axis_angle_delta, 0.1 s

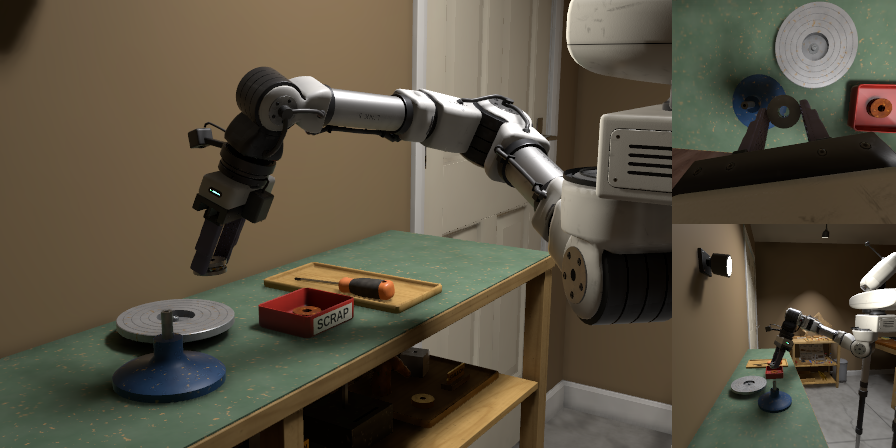R 722 138 144, 38 11 -92, 26 -97 -1, 43. Base. Camera -30 855 405, 60 -78 -21, -79 -61 -1

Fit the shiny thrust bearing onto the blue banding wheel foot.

position: 0.0 4.5 -0.2; rotation: 0.02 -0.27 0.96 6.5; gripper: 3.5
